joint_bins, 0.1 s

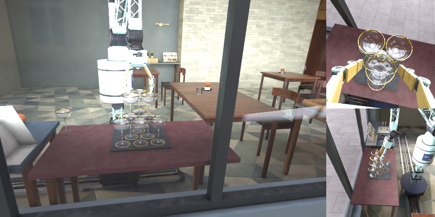R joints 76 39 141 9 -21 0, 160 -602 1055, 3 -37 -93, -100 -8 0, 130. Torso joints 333. Base. Camera 90 -1791 1340, 17 93 -31, 98 -17 3

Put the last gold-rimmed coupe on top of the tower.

129 123 128 130 133 126 188 128 128 128 128
